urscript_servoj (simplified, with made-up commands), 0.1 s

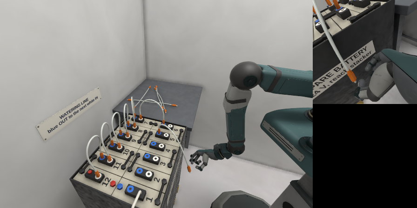R joints -76 75 121 -63 86, 139 449 777, -44 68 -58, 89 26 -37, 16, tips 18 25 106, 17 69 108, 7 44 74. Torso joints 744. Base. Camera -321 678 1479, 84 -7 -54, -8 -100 -1
servoj([-1.3209, 1.3074, 2.1121, -1.0931, 1.5032])
rq_move(212)
set_thumb([0.018, 0.025, 0.106])
set_index([0.017, 0.069, 0.108])
set_middle([0.007, 0.044, 0.074])
set_torso([0.744])
set_base([0.000, 0.000, 0.0000])

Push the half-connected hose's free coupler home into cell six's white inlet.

servoj([-1.3476, 1.3148, 2.0652, -1.0690, 1.5172])
set_thumb([0.017, 0.025, 0.106])
set_base([0.000, 0.000, 0.0002])
